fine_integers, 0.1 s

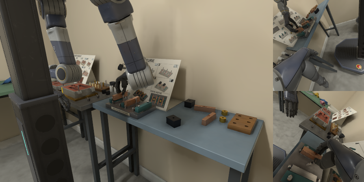R 364 103 898, -10 2 -99, 0 100 2, 13, tips 15 33 124, 24 61 125, 6 61 125, -10 43 56, -22 41 51. L 53 322 837, 0 0 -100, -70 71 0, 96, tips 15 12 123, 21 -106 124, 4 -106 125, -13 -107 122, -28 -104 102. Base. Camera -251 -640 1203, 68 67 -30, 69 -72 -4
36408,10256,89807,89,-30426,-303,1304,1473,3302,12397,2402,6101,12518,571,6111,12472,-995,4306,5554,-2171,4150,5093,5262,32162,83699,-11872,29069,-17,9600,1508,1200,12308,2108,-10569,12422,400,-10622,12529,-1252,-10690,12154,-2813,-10438,10221,0,0,0

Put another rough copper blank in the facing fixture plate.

36389,10352,89520,90,-30410,-312,6,1789,6096,11200,2154,4765,12030,529,4888,11952,-1009,4336,5535,-2130,4148,5091,5261,32167,83700,-11871,29068,0,9600,1508,1199,12309,2108,-10566,12423,400,-10620,12530,-1252,-10691,12154,-2813,-10438,10222,-1,-2,0
